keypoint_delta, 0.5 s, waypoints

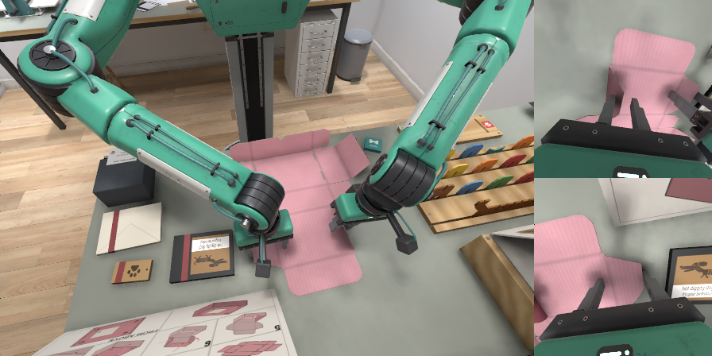R -10 564 218, 5 100 1, -97 5 -22, 70. L 159 525 254, -22 97 9, -96 -20 -21, 28. Base. Camera 579, -1 80 59, 100 2 0

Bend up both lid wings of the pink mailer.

R499500499496501500505501502 L507511474552501563500483551 B500500500
